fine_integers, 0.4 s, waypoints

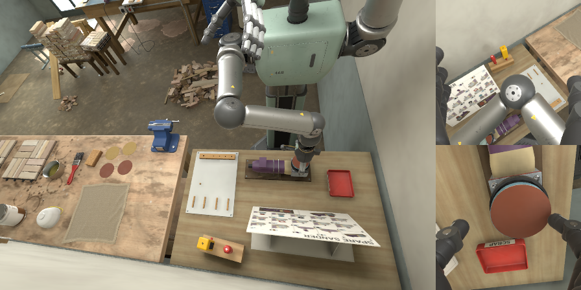R 395 47 139, -1 0 -100, -100 9 1, 86, tips 0 -53 145, 23 102 130, 0 51 146, -23 100 132. L 387 -187 775, 69 -39 -61, -58 -80 -15, 126, tips 0 76 145, 23 -74 147, 0 -74 147, -23 -74 147. Base. Camera 824 -91 1087, -46 -24 -85, -12 97 -21
39516,4689,13926,21092,-23159,-56,8627,0,-5310,14461,2303,10167,12969,0,5087,14648,-2303,9977,13170,38726,-18656,77471,25358,-9265,13151,12610,0,7573,14487,2303,-7404,14655,0,-7405,14655,-2303,-7405,14655,0,0,0

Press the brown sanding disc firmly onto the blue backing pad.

43059,4405,13253,21060,-23148,-102,8651,0,-5229,14468,2303,10269,12872,0,5122,14646,-2303,10278,12877,38856,-18675,77442,25363,-9267,13149,12610,0,7574,14486,2303,-7404,14655,0,-7405,14655,-2303,-7405,14655,2,-2,1
